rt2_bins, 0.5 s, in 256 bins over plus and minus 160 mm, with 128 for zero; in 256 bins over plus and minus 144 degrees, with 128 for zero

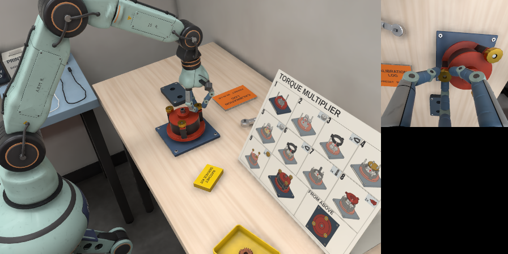R 502 7 98, 1 0 -100, -90 44 -1, 21, tips 0 -18 146, 16 9 146, -16 11 147. Base. Camera 122 -908 791, 27 74 -62, 89 -44 -14

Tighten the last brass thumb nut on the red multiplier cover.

0 128 128 128 129 128 71 244 128 132 124 122 125 122 133 124 123 128 128 128
